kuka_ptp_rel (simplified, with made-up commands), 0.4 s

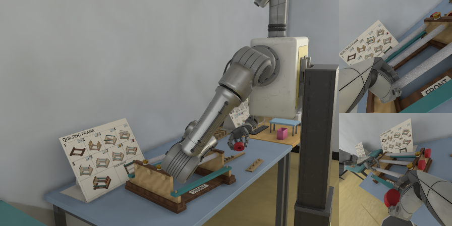R joints -18 80 -36 132 99 -14 18, 268 -263 198, -31 79 -53, 94 18 -28, 40, tips 14 22 134, 26 79 135, 7 78 135, -11 46 60. L joints 27 30 -77 116 -3 -78 73, 456 19 146, 0 0 -100, -96 28 0, 17, tips 16 -34 133, 25 -68 135, 5 -67 135, -11 -47 60. Torso joints 931. Base. Camera -211 1291 739, 48 -85 -22, -87 -49 -3

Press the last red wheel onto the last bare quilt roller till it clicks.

R: PTP_REL {A1 -11.75, A2 -7.21, A3 19.48, A4 -10.56, A5 24.85, A6 -12.05, A7 -12.23}
R: GRIP(25.9)
R: SET_thumb({thumb_x 0.0, thumb_y 1.0, thumb_z 0.0})
L: PTP_REL {A1 0.00, A2 0.03, A3 0.02, A4 -0.02, A5 0.02, A6 0.07, A7 0.00}
L: GRIP(2.3)
L: SET_thumb({thumb_x 0.0, thumb_y 0.1, thumb_z 1.0})
